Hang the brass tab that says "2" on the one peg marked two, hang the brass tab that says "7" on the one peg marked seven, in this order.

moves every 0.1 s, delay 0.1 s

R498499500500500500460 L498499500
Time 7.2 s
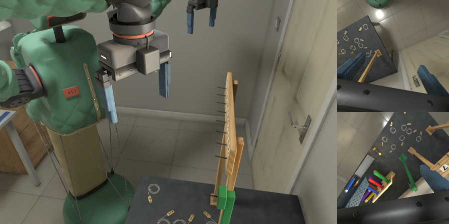C536 R488568347500600500575500567110e366534380 L534579491500600500575500566110e516543616

R498505505500500500460
R500516513500501500460
R502527521500503500460
R504535525500506500460e505503498 L498498500
R504542528500510500477e506504497
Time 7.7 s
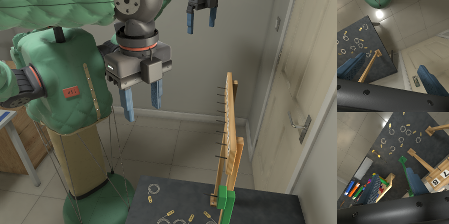C536 R490577353500600500577500564045e365534379 L534580491500600500575500566110e516543616

R504546529500514499500e507513489
R504547528500517499500e508515488
R504548526501518500500e512509494
R504548526501518500500e515504500
R503550526500518500500e516512492
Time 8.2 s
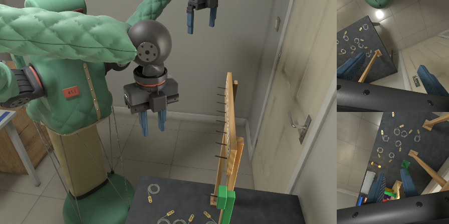C536 R493603368499600500592500540032e365537376 L534579491500600500575500566110e516543615

R503549526500519499500e516518487
R503549523500518499500e519514492
R503549522500518500500e522512496
R503551522501518500500e523521489
R503551521501518499500e523521490
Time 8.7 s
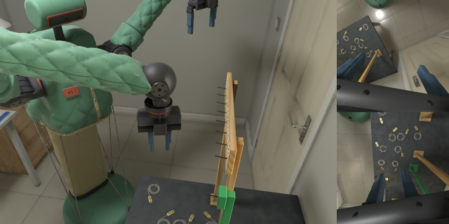C536 R496630381499600500600501507032e372541374 L534579491500600500575500566110e516543616

R502552520500518499500
R502552520500519500500e528520493
R502550520500518500500e528526489
R502552519500518499500e529526491
R502553518500518499500e528531489
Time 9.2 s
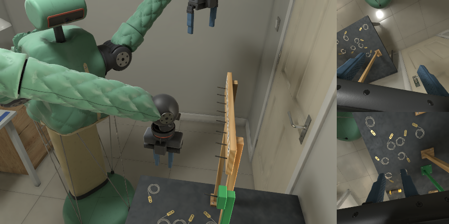C536 R498659392499600500596500473032e382550370 L534579491500600500575500566110e516543616

R502552516500518500500e529530492
R502553515500518500500e529535490
R502552516500518499500e529536491
R501553514500518499500e529535493
R501553513500518500500e527541491
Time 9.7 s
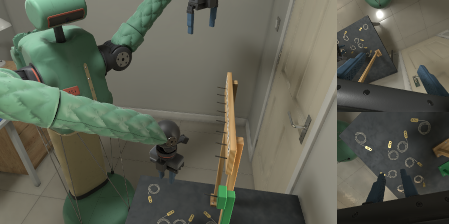C536 R500688400500600500582500442032e396565366 L534580491500600500575500566110e516543615

R501553513500518500500e526545491
R500553511500518499500e522550489
R500555510500517499500e524548493
R500553508500513499500e520552492 L497498500
R500551507500509500500e517554492
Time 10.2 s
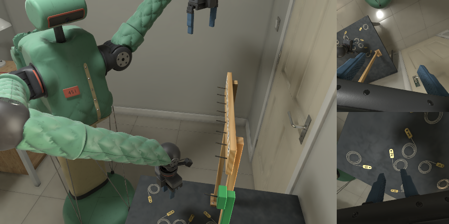C536 R501718406500600500559500419032e407586361 L534579491500600500575500566110e516543615

R500544504500505500500
R499536502e512536498
R499523501e505530496
R498510501500500499500e502520497
hold
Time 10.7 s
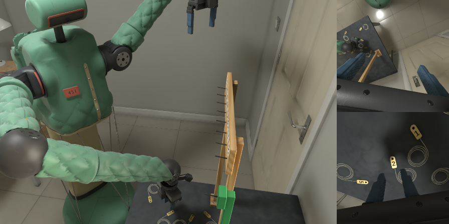C536 R501737408500600500554500416032e412607358 L534579491500600500575500566110e516543616

hold
R499498500
hold
hold
R498498500
hold
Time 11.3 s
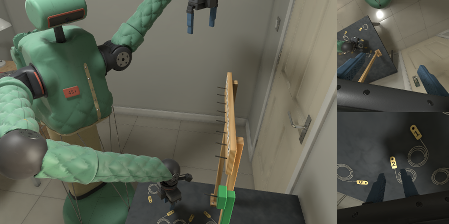C536 R501737408500600500554500416032e412607358 L534579491500600500575500566110e516543616

hold
R499500500500500500494
R499507500
R500516499
R500520499
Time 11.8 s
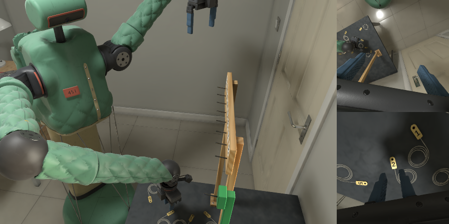C536 R501741408500600500554500416026e413609358 L534579491500600500575500566110e516543616

R500521500e504529498
R499519500e498536494
R499515500e499530496
R498511500
R499508501
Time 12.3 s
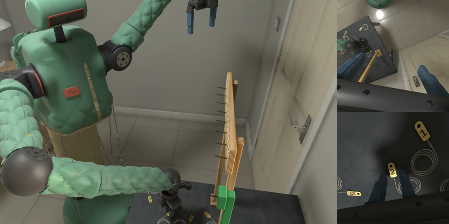C536 R502750407500600500554501416026e412620356 L534579491500600500575500566110e516543616

R499504500
R499501500
R499500500
R499499500500500499474
hold
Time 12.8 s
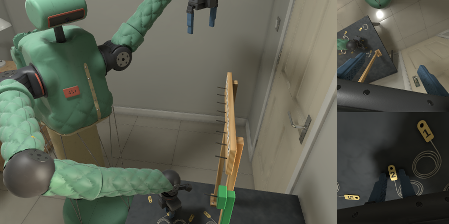C536 R502752407500600500554500416026e413622356 L534579491500600500575500566110e516543616

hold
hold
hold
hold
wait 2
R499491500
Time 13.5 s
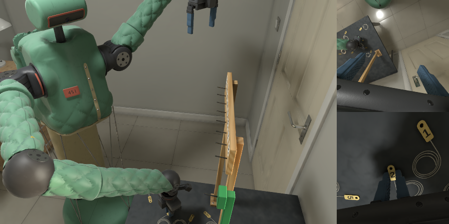C536 R502752407500600500554500416013e413622356 L534579491500600500575500566110e516543616

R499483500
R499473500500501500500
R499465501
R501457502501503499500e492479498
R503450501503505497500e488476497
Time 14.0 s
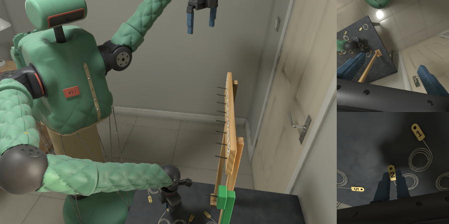C536 R502742407500600500553500415014e410616355 L534579491500600500575500566110e516543616

R505449502506506493500
R506452504509505488500
R507453504510505485500
R508455504511506485500e468500486
R509455504510506484500e470499488
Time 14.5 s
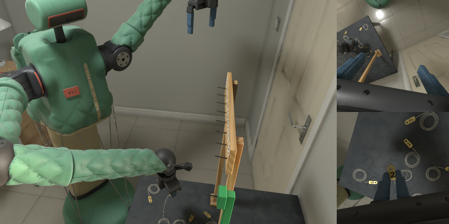C536 R505717409517598511545502411013e396605350 L534579491500600500575500566110e516543616

R509455505509506484500e472499490 L499499501
R510454506509506484500e474502491
R510454506508506483500e475501492
R509455505507506483500e479500494
R509455505507507483500e481500495
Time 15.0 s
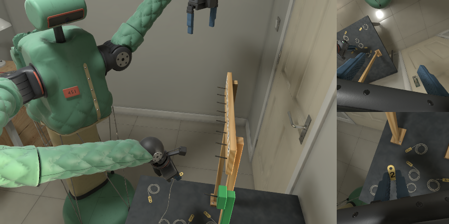C536 R511693412546586523536506407013e380602345 L534579491500600500575500566110e516543616

R510455505506508483500e485502496
R510454506505508483500e488506496
R511453505505509483500e489511495
R510455506504509484500
R510455506503510484500
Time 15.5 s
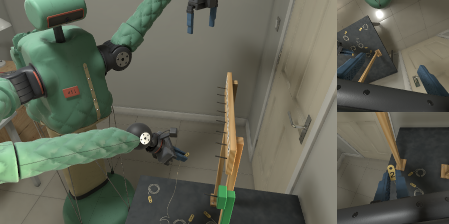C536 R517669414573565522523506403013e370603342 L534579491500600500575500566110e516543616

R510454506503511483500e500536494
R510453505502511483500e505535496
R509454505501511484500e511530499
R510453506499512484500e519527502
R510453507497512484500e524522504
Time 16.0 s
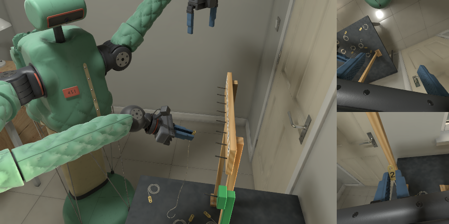C536 R523645417591541508506506400013e370617340 L534579491500600500575500566110e516543616

R510452506496513485500e528515506
R509452505496513487500e530505508
R509453505496511490500e528495508
R509454505497507493500e523486508
R508463503499504496500e517485507
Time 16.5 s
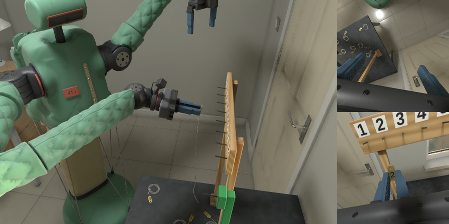C536 R529620419597518486486501401013e382620343 L534579491500600500575500566110e516543616

R506472501e511487505
R503483501e507493503
Re503499501
hold
hold
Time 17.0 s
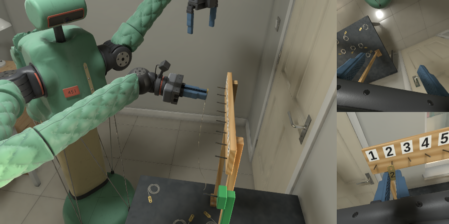C536 R532608420597514482482500402013e387613345 L534579491500600500575500566110e516543616

hold
hold
R505502499
R511505498
R512504497
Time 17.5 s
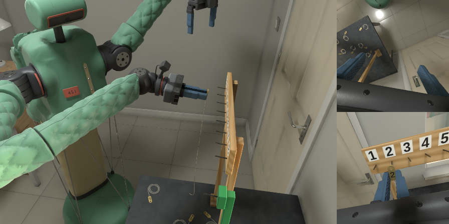C536 R533609420597514482482500402013e388614345 L534579491500600500575500566110e516543616

R509502498
hold
hold
hold
hold
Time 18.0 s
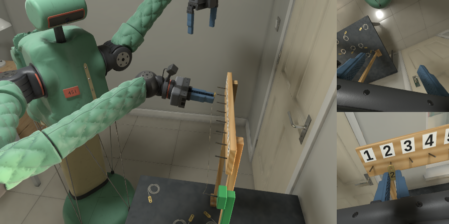C536 R538611419597514482482500402013e390616346 L534580491500600500575500566110e516543616

hold
hold
R498498501
hold
hold
